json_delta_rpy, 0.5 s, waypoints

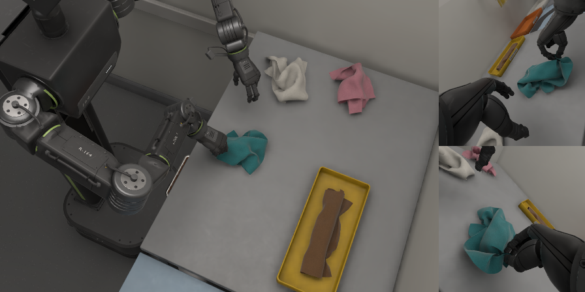R 448 60 917, 0 0 -100, 99 17 0, 0, tips 13 34 103, 19 46 105, 5 45 105, -9 36 47, -18 35 43. L 453 252 976, -1 -2 -100, -87 49 0, 64, tips 13 -3 105, 20 -78 106, 5 -81 105, -8 -33 56, -18 -33 50. Base. Camera 737 -531 2172, -20 42 -88, 91 42 -1

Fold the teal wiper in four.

{"right": {"position": {"x": 11.4, "y": -1.4, "z": 57.3}, "rotation": {"roll": 0.0, "pitch": 0.0, "yaw": 3.6}, "thumb": {"thumb_x": 0.9, "thumb_y": 7.5, "thumb_z": -2.9}, "index": {"index_x": -0.8, "index_y": -4.0, "index_z": -1.5}, "middle": {"middle_x": -0.2, "middle_y": -2.3, "middle_z": -1.3}, "ring": {"ring_x": 0.3, "ring_y": -0.2, "ring_z": 0.1}, "little": {"little_x": 0.4, "little_y": -0.7, "little_z": 0.2}}, "left": {"position": {"x": -2.5, "y": -4.5, "z": 1.8}, "rotation": {"roll": -9.5, "pitch": 5.1, "yaw": 1.9}, "grip": 0.55, "thumb": {"thumb_x": 0.0, "thumb_y": -10.8, "thumb_z": 0.0}, "index": {"index_x": 0.0, "index_y": 9.6, "index_z": -0.5}, "middle": {"middle_x": 0.0, "middle_y": 11.3, "middle_z": 0.0}, "ring": {"ring_x": -0.1, "ring_y": 0.1, "ring_z": 0.0}, "little": {"little_x": 0.2, "little_y": 0.0, "little_z": -0.4}}, "base": {"forward": -0.1, "left": 0.0, "turn_left": 0.0}}
